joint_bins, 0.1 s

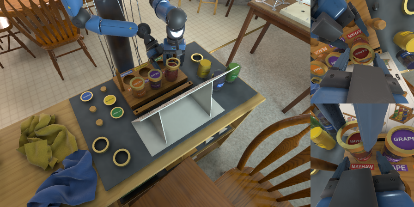R joints -52 -6 92 -43 -51 59, 446 60 79, 78 13 -61, 17 -99 0, 81. L joints -20 13 96 0 -109 164, 485 71 142, 0 0 -100, 58 81 0, 72. Torso joints 777. Base. Camera 974 -313 723, -48 26 -84, 53 85 -4

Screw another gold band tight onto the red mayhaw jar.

128 128 127 128 129 128 221 127 128 128 128 128 129 167 128 128 128 128
